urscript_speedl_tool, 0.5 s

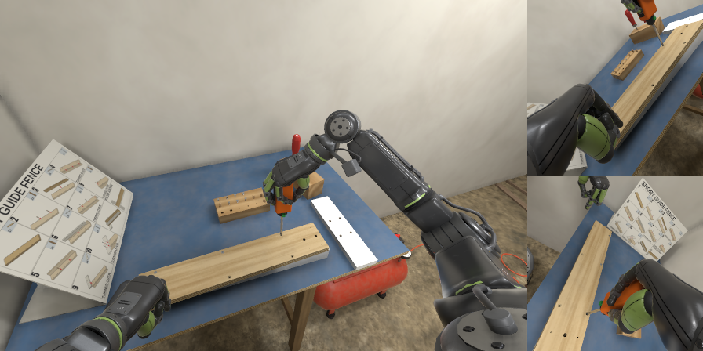R 58 432 436, -2 100 4, -99 -1 -16, 16, tips 6 29 122, 20 40 115, 5 78 128, -12 80 121, -31 65 109. L -195 509 218, 5 96 26, -13 26 -96, 0, tips 21 -44 80, 17 -48 124, 6 -44 75, -10 -40 66, -22 -38 59. Base. Camera 1448, 0 62 78, 100 0 0

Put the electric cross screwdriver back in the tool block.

speedl(in_tool([0.000, 0.000, 0.004, 0.00, 0.00, 0.00]), a=5) # right
rq_move(253) # right
set_thumb([0.000, 0.000, 0.000]) # right
set_index([0.000, 0.000, 0.000]) # right
set_middle([0.000, 0.000, 0.000]) # right
set_ring([0.000, 0.000, 0.000]) # right
set_little([0.000, 0.000, 0.000]) # right
speedl(in_tool([0.000, 0.000, 0.000, 0.00, 0.00, 0.00]), a=5) # left
rq_move(255) # left
set_thumb([0.000, 0.000, 0.000]) # left
set_index([0.000, 0.000, 0.000]) # left
set_middle([0.000, 0.000, 0.000]) # left
set_ring([0.000, 0.000, 0.000]) # left
set_little([0.000, 0.000, 0.000]) # left
set_base([0.000, 0.000, 0.000])
